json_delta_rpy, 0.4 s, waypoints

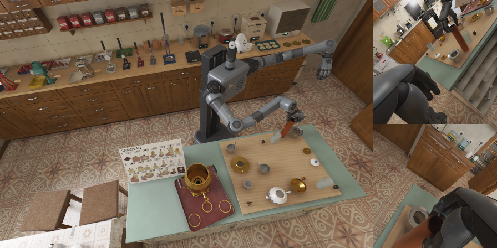R 550 151 220, 1 0 -100, 61 80 1, 37, tips 17 19 123, 26 72 125, 6 73 124, -13 40 64. L 453 615 300, 6 -4 -100, -64 77 -7, 33, tips 17 -22 123, 26 -72 124, 6 -72 124, -15 -72 121. Base. Camera 715 -851 1238, -51 33 -80, 62 78 -8

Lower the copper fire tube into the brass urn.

{"right": {"position": {"x": -3.3, "y": -12.2, "z": 98.1}, "rotation": {"roll": 0.1, "pitch": -0.1, "yaw": -1.8}, "grip": 0.23, "thumb": {"thumb_x": 2.0, "thumb_y": 23.8, "thumb_z": -6.0}, "index": {"index_x": -1.0, "index_y": -13.0, "index_z": -3.0}, "middle": {"middle_x": 0.0, "middle_y": -13.0, "middle_z": -3.9}, "ring": {"ring_x": 0.0, "ring_y": 0.0, "ring_z": -4.3}}, "left": {"position": {"x": -0.5, "y": -0.1, "z": 0.4}, "thumb": {"thumb_x": 0.1, "thumb_y": -0.1, "thumb_z": 0.0}, "index": {"index_x": -0.5, "index_y": 0.0, "index_z": 0.0}, "middle": {"middle_x": 0.0, "middle_y": -0.1, "middle_z": 0.0}, "ring": {"ring_x": -0.1, "ring_y": -0.1, "ring_z": 0.0}}}
